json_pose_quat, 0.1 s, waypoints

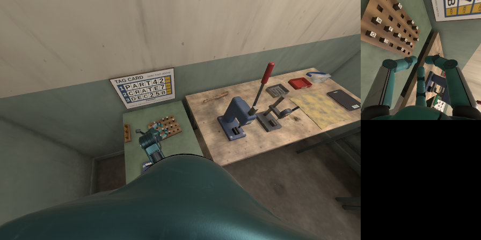R 445 170 184, 79 -22 -58, 32 -66 68, 20, tips 0 -19 152, 16 9 152, -16 9 153. Base. Camera 99 8 858, 53 7 -84, 12 -99 0
{"arm": {"position": [0.445, 0.170, 0.184], "rotation": [0.271, 0.831, 0.313, 0.373], "gripper": 0.020, "thumb": [0.000, -0.019, 0.152], "index": [0.016, 0.009, 0.152], "middle": [-0.016, 0.009, 0.153]}, "base": [0.000, 0.000, 0.000]}

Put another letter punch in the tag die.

{"arm": {"position": [0.468, 0.181, 0.189], "rotation": [0.299, 0.779, 0.396, 0.383], "thumb": [0.000, -0.018, 0.153], "index": [0.016, 0.009, 0.153], "middle": [-0.015, 0.008, 0.153]}}
